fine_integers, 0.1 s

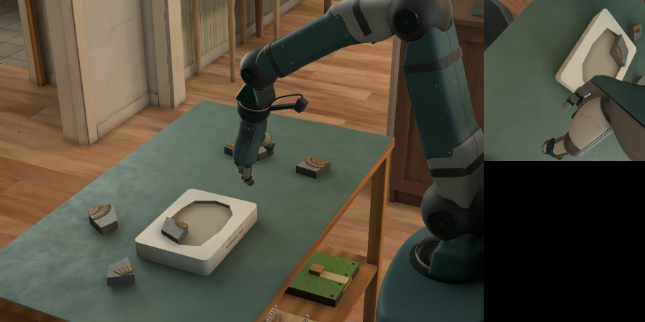R 479 -137 84, 2 -62 -78, 26 76 -60, 41, tips 15 9 125, 15 85 126, 6 44 74. Base. Camera -98 1212 882, 37 -80 -47, -91 -41 -2
47917,-13667,8440,3642,28520,-9928,4052,1455,903,12462,1463,8533,12586,613,4377,7422,0,0,0

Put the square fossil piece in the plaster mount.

46126,-19004,7980,10240,26669,-9251,4093,1468,869,12463,1464,8552,12586,614,4340,7368,13,-1,0
